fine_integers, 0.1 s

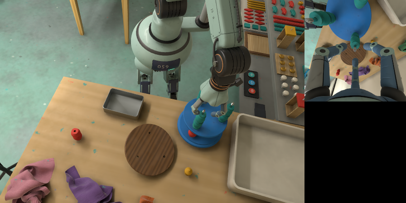R 463 55 276, 0 0 -100, 97 -23 0, 47, tips 0 -32 147, 28 16 146, -27 16 146. Base. Camera 828 -226 962, -51 12 -85, 13 99 6
46305,5471,27568,-24609,-19520,55,4746,0,-3172,14674,2755,1581,14631,-2739,1597,14634,0,0,0

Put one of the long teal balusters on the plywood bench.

46328,5386,24757,-24611,-19519,51,4740,0,-3164,14665,2763,1586,14625,-2746,1644,14628,0,0,-1
